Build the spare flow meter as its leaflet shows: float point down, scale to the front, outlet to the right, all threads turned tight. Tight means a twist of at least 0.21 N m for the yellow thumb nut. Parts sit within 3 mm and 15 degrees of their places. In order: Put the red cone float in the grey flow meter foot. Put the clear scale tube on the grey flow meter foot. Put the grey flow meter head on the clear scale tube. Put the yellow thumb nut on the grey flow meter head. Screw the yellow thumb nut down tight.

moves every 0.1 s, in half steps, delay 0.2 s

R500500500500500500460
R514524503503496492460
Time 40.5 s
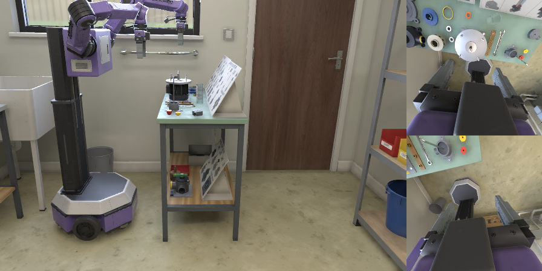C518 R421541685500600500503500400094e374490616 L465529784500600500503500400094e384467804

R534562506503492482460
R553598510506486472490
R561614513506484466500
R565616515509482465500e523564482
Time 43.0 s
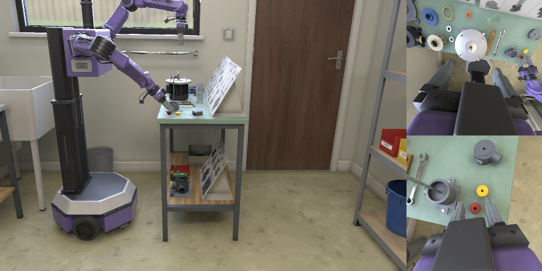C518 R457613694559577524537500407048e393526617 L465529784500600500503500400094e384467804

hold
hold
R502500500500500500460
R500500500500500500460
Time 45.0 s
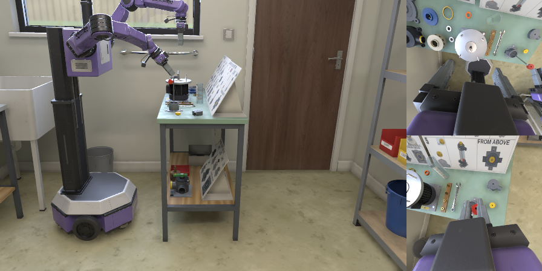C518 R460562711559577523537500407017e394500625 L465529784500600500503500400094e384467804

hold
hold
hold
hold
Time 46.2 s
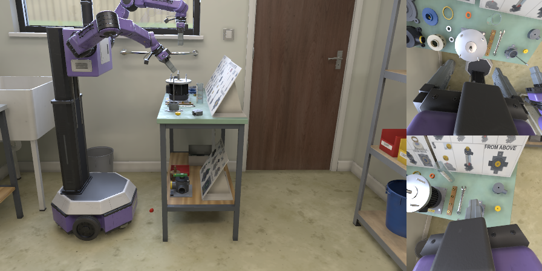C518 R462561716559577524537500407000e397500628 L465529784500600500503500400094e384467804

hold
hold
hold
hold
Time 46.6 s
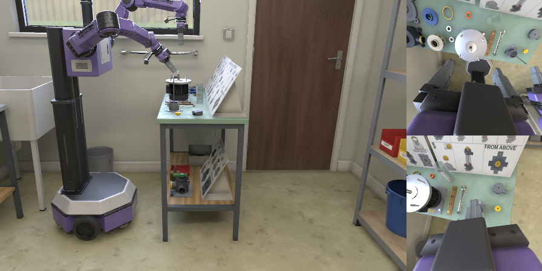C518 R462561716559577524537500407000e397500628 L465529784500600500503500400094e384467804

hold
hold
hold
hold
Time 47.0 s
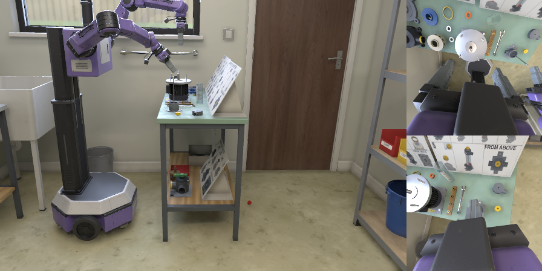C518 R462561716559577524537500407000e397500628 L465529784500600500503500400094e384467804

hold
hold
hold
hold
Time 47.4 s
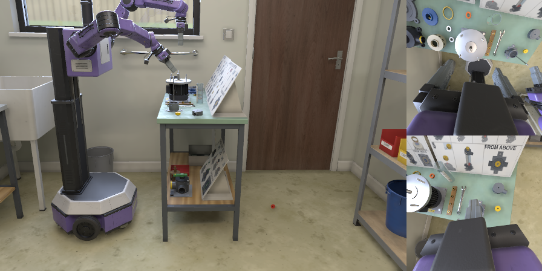C518 R462561716559577524537500407000e397500628 L465529784500600500503500400094e384467804

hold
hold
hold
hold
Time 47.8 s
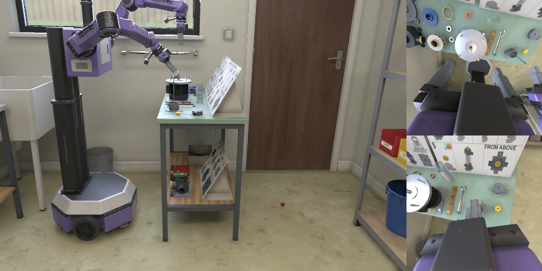C518 R462561716559577524537500407000e397500628 L465529784500600500503500400094e384467804

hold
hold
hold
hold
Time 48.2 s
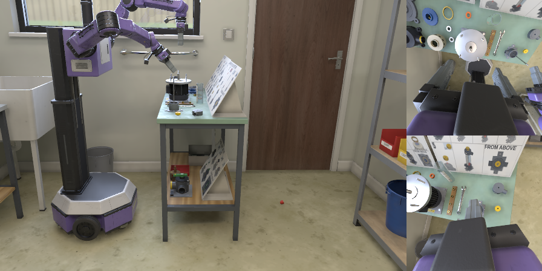C518 R462561716559577524537500407000e397500628 L465529784500600500503500400094e384467804

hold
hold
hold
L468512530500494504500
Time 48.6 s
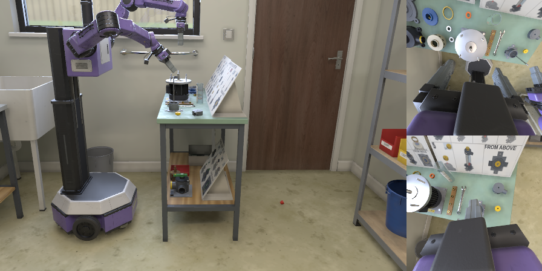C518 R462561716559577524537500407000e397500628 L465529784500600500503500400094e384467804

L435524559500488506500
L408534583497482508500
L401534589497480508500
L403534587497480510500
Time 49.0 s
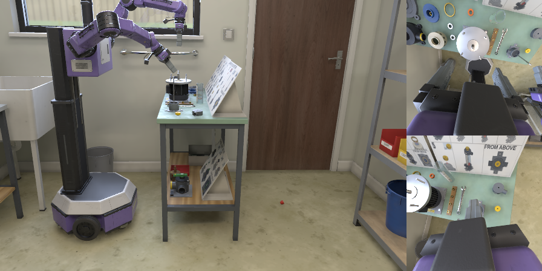C518 R462562715559577524537500407000e397500628 L457533791497600499509500400094e377464810

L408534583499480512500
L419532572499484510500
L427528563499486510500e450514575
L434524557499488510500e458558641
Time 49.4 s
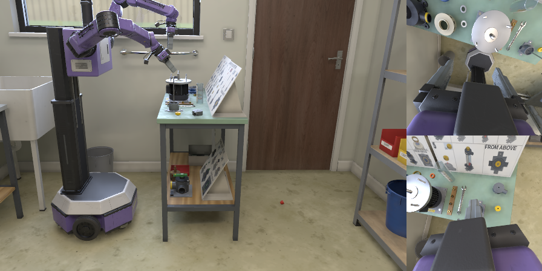C518 R462561716559577524537500407000e397500628 L442538805493600498519499402094e365461819

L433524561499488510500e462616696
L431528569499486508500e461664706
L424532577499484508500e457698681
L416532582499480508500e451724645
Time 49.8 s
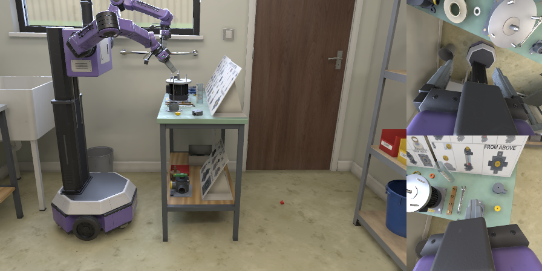C518 R462561716559577524537500407000e397500627 L429543816488599496527499404094e357476847

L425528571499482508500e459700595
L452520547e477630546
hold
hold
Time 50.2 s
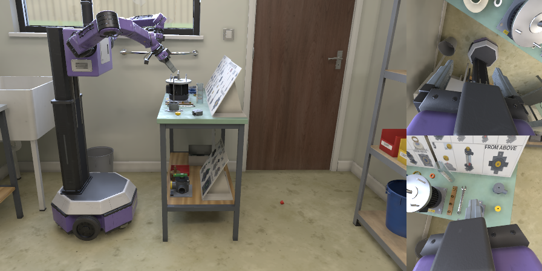C518 R461561716559577524537500407000e397500627 L417548827485599493536499407094e350511867

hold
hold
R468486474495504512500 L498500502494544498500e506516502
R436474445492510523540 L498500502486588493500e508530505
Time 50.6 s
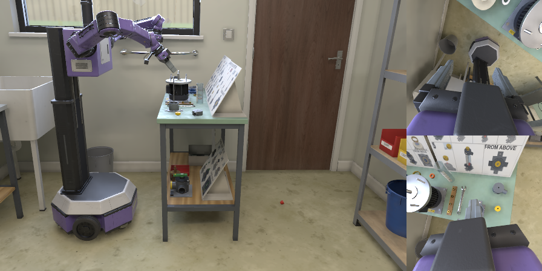C518 R462561715559577524537500407000e397500628 L416548828484598493537500407094e350512867

R416466418490514531540 L498500500480624493500
R413472405490514533540 L498498498479630490500
R421482398492514533521 L500498498478630492500
R428490392494514534500e426528440 L502500500478630492500
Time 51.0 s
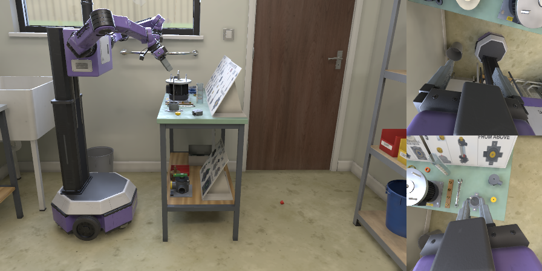C518 R450557704549586516531500405049e387497620 L415548829484598494477490403094e351515867

R432496391494514534500e426542440 L502500502478632492500
R434498387494514534500e428550447 L500500500479632490500
R432498387494514534500e429552455 L500500500479630490500
R434496387494514534500e431558459 L498500500479630490500
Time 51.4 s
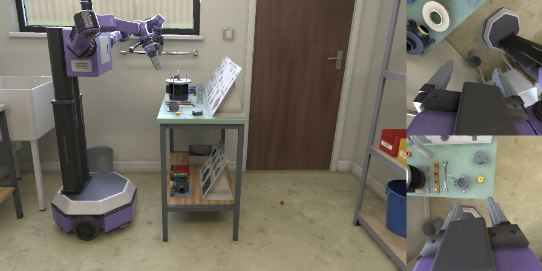C518 R439555688535593511524502403060e374504609 L416548829484598493420483442094e352516868

R434496389492514533500e436562465 L500500500480630493500
R434496387492514533500 L500500500478632492500
R434496387492514533500 L500500500479632490500
R434496387494514534500 L500500500479630490500
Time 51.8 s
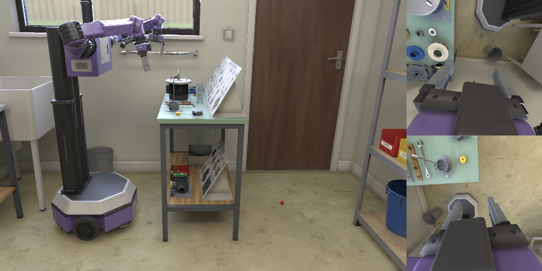C518 R426554666515599505514503401060e362515603 L416548829483598494405486528094e352517868

R434496387492514533500 L500500500479630490500
R438494393492514531500 L500500500480624493500
R457496425494510522500 L500500500486588495500
hold
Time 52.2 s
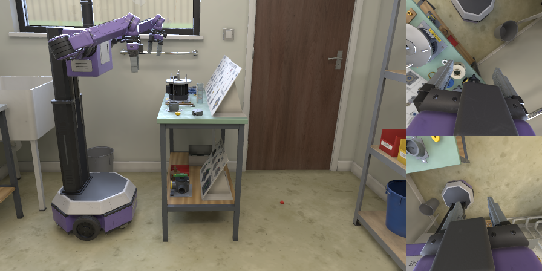C518 R415554646496600501505502400060e353529600 L416548829484598494453498588094e352518868

hold
hold
R500500500498500502500
hold
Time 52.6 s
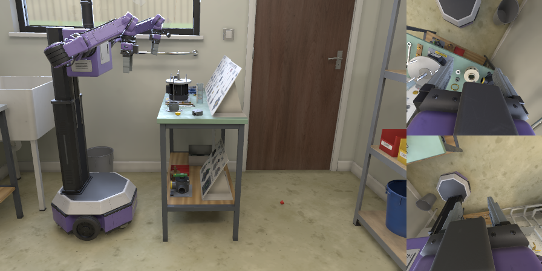C518 R412553642492600501503501400060e351531600 L416548829484598494471501596094e352518868

hold
L500500500508454503500
L500500500514410505500
L500500500520374507500
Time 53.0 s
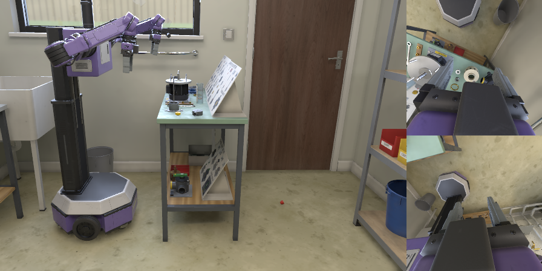C518 R412553642491600500503500400060e351531600 L416548829484599494470501596094e352518868

L500498500522366508500
L500500500521364510500
L500500500521364510500
L500500500521366510500e502500500
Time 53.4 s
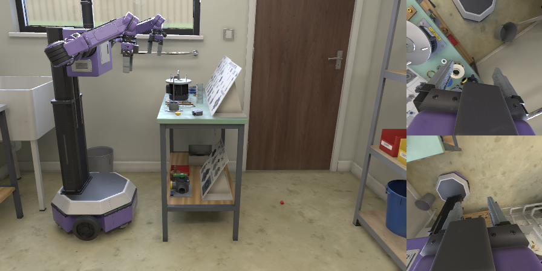C518 R412553642491600500503500400060e351531600 L416548829484599494410488542094e352517868

L500500500523366510500
L500500500523366510500
L500500500523364508500
L500498500522364508500
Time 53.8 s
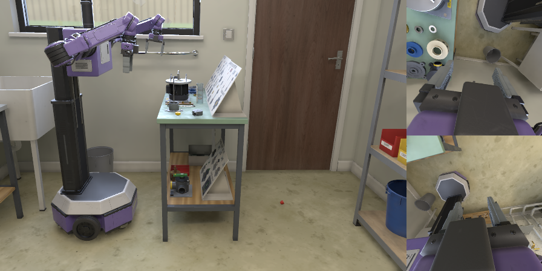C518 R412553642491600500503500400060e351531600 L416548829484598494406483472094e352517868

L498506500520372505500
L496542504510410497500
L493584508503452484500
L491616511498484476500
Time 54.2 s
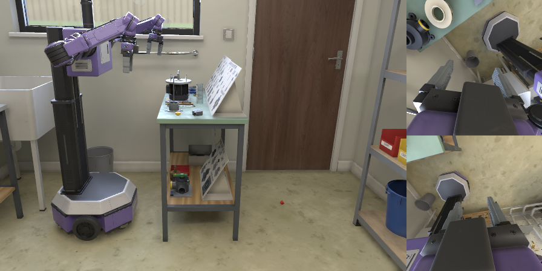C518 R412553642491600500503500400060e351531600 L416549829485599494456488411094e351518868

L491624513496496472500
L491622513496498470500
L491622511496498470500
L491622509496498470500
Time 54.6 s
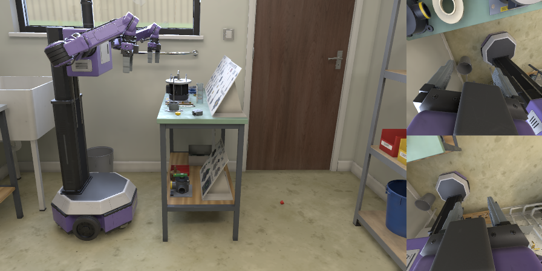C518 R412553642491600500503500400060e351531600 L414568831499600492467492406094e339540867

L491622509496498472500
L491622511496498472500e409632397
L493622512496498472500e405596399
L493622512498496470500e404556411
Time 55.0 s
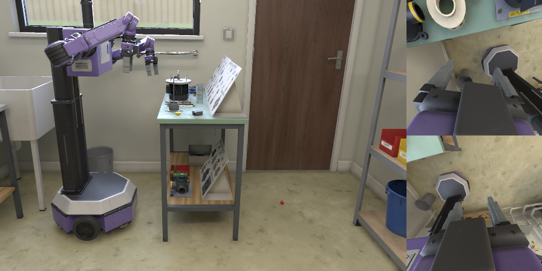C518 R412553642491600500503500400060e351531600 L413589833517598489467495406094e324566854

L495622512498496470466e409520429
L499622512496496468500e418498446
L501622512494498468500e433486461
L503622512495498466500e448482474
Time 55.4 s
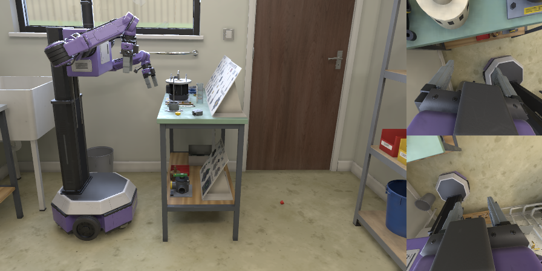C518 R412553642491600500503500400060e351531600 L412611834534593487469498405062e309573841

L505622510493498465500e467482490
L510622507491496463500e485480507
L512618505491496465500e508480527
L512612505490496467500e529478544
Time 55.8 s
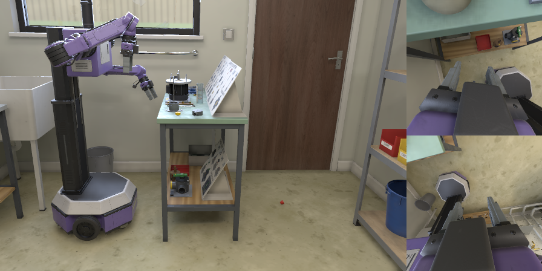C518 R412553642491600500503500400060e351531600 L413632836552584483469500405060e302570838

L510602507490498469500e546480554
L507594511492498471500e546506529
L507588517496496476500e526550472
L507584515496496478500e515580431
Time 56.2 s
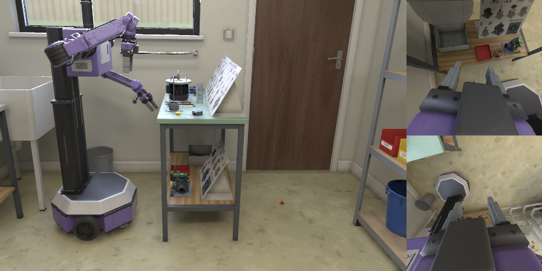C518 R412553642491600500503500400060e351531600 L415653835569569478471499404060e308567845

L508580507494496477500e525576436
L508576503492498475500e545552467
L508576505494498477500e559538490
L507564509495496480500e556530496
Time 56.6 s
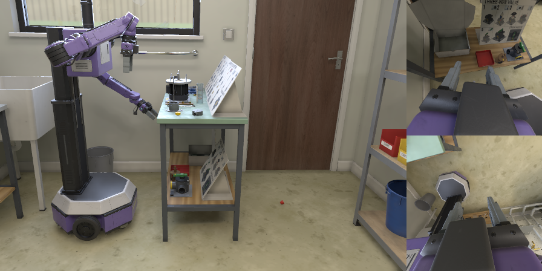C518 R412553642491600500503500400060e351531600 L417666837577559478473499404060e313580835

Le538518499
L502512504
L500500502502500500500
hold
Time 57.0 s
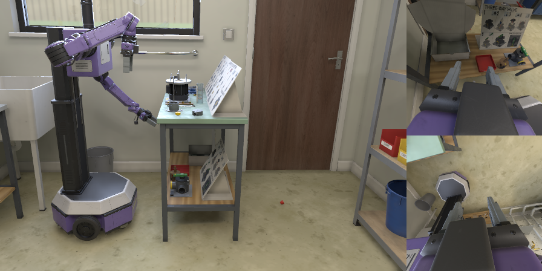C518 R412553642491600500503500400060e351531600 L418676837584550477474499403060e320584835

hold
hold
R500504500e500504500 L500506500e500506500
R500512500e500510500 L500512500e500514500
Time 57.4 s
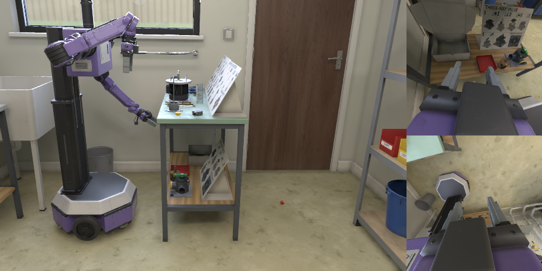C518 R412553642491600500503500400060e351531600 L418676838584550477474500404060e320584835

R500522500e500520500 L500522500e500522500
R500528500e500528500 L500528500e498530500
R500536500e500538500 L500536500e498536500
R500544500e500544500 L500544500e500544500
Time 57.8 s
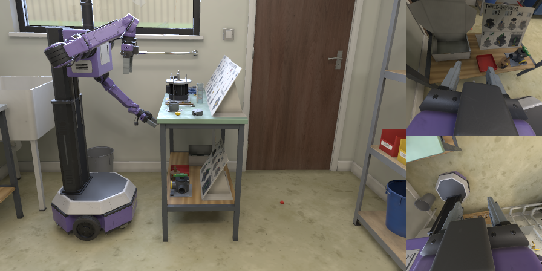C518 R412556642491600500503500400060e351534600 L418678838583550477474500404060e320587835

R500552500e500550500 L500550500e502550500
R500558500e500554500 L500558500e504556496
R500562500e498558500 L500562500e506558494
R500558500e498556500 L500560500e506556496
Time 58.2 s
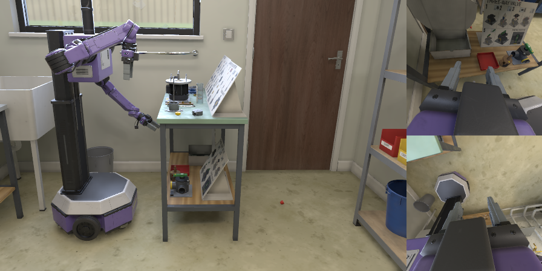C518 R412564642491600500503500400060e351542600 L418686838583550477474500404060e321595834

R500554500e500552500 L500554500e502552500
R500552500e500552500 L500552500e500552500
R500552500e500552500 L500552500e500552500
R500552500e500552500 L500552500e500552500
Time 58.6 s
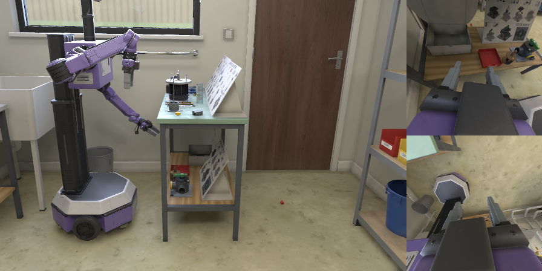C518 R412574642491600500503500400060e351552600 L418697838583550477474500404060e322605834

R500548500e502550500 L500548500e498550502
R500550500e502550500 L500550500e498550500
R500552500e500552500 L500552500e500552500
R500552500e500552500 L500552500e500552500
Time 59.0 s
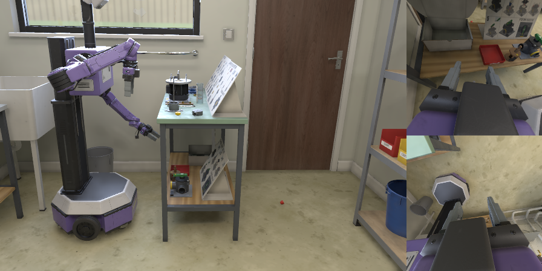C518 R412583642491600500503500400060e351561600 L418706838583550477474500404060e321614834

R500554500e500552500 L500552500e502552500
R500548500e502548500 L500548500e498548502
R500550500e500550500 L500552500e500552500
R500550500e502552500 L500550500e498552500
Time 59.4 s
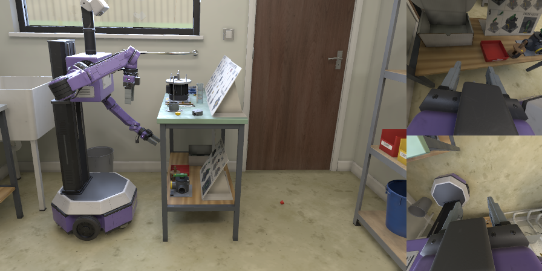C518 R412592642491600500503500400060e351570600 L418715838583550477474500404060e322623834

R500554500e500554500 L500554500e502554498
R500552500e500552500 L500552500e502552500
R500552500e500550500 L500552500e500552500
R500550500e500550500 L500548500e498550502
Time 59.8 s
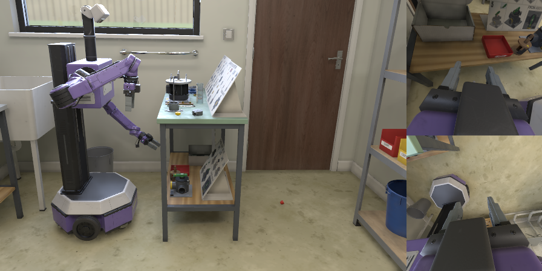C518 R412601642491600500503500400060e351579600 L418724838583550477474500404060e322632834

R500548500e502550500 L500548500e498550502
R500552500e500552500 L500552500e500552500
R500552500e500552500 L500552500e500552500
R500554500e500552500 L500554500e502554498
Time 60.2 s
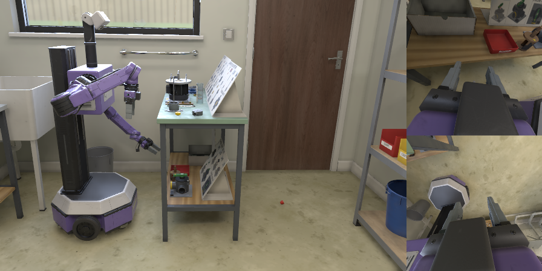C518 R412610642491600500503500400060e351588600 L418733838583550477474500404060e321641834

R500550500e500550500 L500550500e500550500
R500548500e500550500 L500550500e500550500
R500550500e500550500 L500550500e500550500
R500548500e502550500 L500548500e498550502
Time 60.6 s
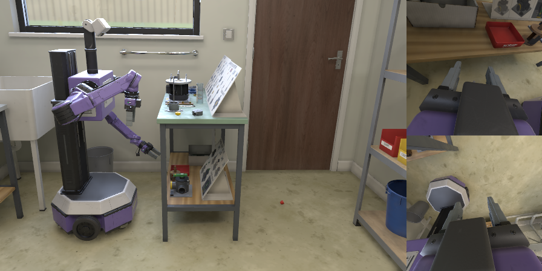C518 R412620642491600500503500400060e351597600 L418743838583550477474500404060e322650834

R500552500e500552500 L500552500e500552500
R500552500e500552500 L500552500e500552500
R500552500e500552500 L500552500e500552500
R500552500e500552500 L500552500e500552500
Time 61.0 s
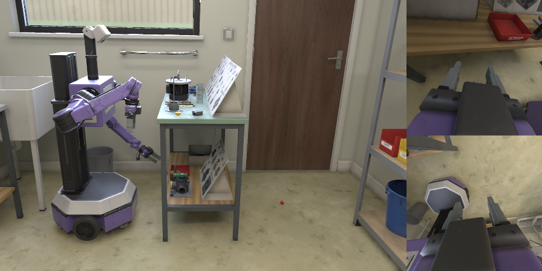C518 R412629642491600500503500400060e351606600 L418752838583550477474500404060e321659834

R500550500e500552500 L500550500e500552502
R500552500e500552500 L498552500e500552500
R500550500e500550500 L500550500e500550500
R500550500e500550500 L500550500e500550500
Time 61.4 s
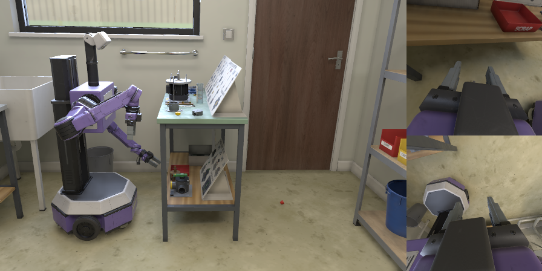C518 R412638642491600500503500400060e351615600 L418761838583550477474500404060e321668834

R500548500e500550500 L500548500e500550500
R500548500e500548500 L500548500e498548502
R500544500e502546500 L500544500e496546504
R500538500e504542500 L500538500e491542507
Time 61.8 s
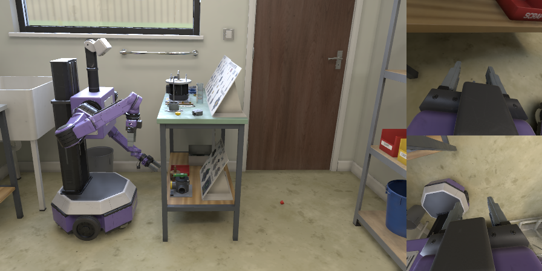C518 R412646642491600500503500400060e351623600 L418768838583550477474500404060e321677834

R500528500e504534500 L500528500e494534506
R500520500e502524500 L500520500e496524502
R500512500 L500512500e500512500
L500506500
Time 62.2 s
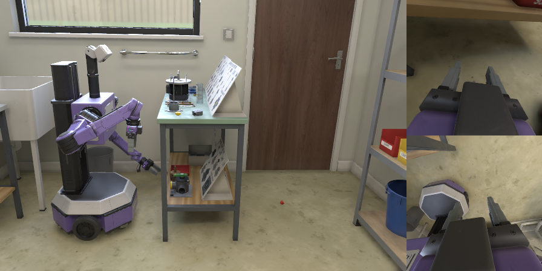C518 R412652642491600500503500400060e351630600 L418775838583550477474500404060e320683835

hold
hold
hold
R500498500 L500500500
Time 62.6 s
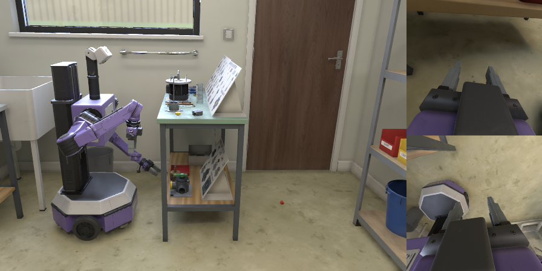C518 R412653642491600500503500400060e351630600 L418776838583550477474500404060e320684835

R500494500e500494500 L500496500e500496498
R500488500e500486500 L500488500e500488498
R500480500e500478500 L500478500e502478498
R500472500e500470500 L500470500e502470500
R500462500e500464500 L500464500e502462500
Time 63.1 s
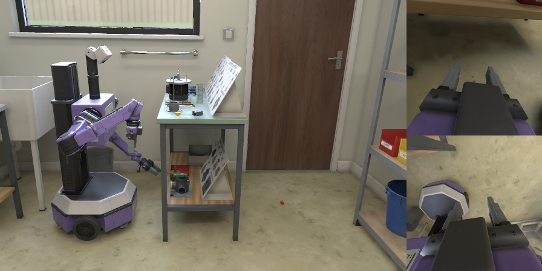C518 R412651642491600500503500400060e351628600 L418774838583550477474500404060e320682835

R498456500e500456500 L500456500e500456500
R498448500e500450500 L500448500e498450500
R498442500e500444500 L500440500e496444504
R500436500e502442500 L500438500e494442506
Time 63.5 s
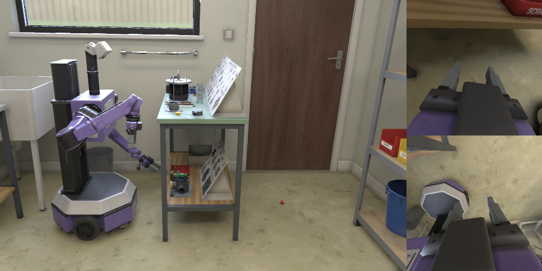C518 R412644642491600500503500400060e351621600 L418766838583550477474500404060e320674835

R500440500e502444500 L500440500e496444506
R500446500e502448500 L498448500e498448502
R500450500e500450500 L500450500e500450498
R500450500e500450500 L500450500e502450498
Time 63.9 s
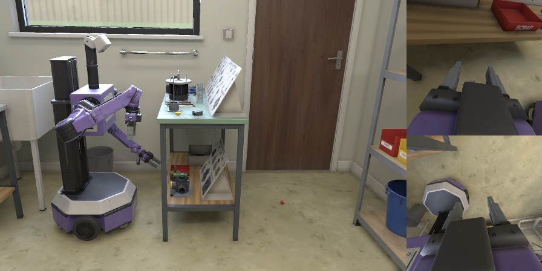C518 R412633642491600500503500400060e352611600 L418756838583550477474500404060e319664836

R500450500e500448500 L500448500e502450498
R500448500e500448500 L500448500e502448500
R500448500e500446500 L500448500e500448500
R500448500e500448500 L500450500e500450500
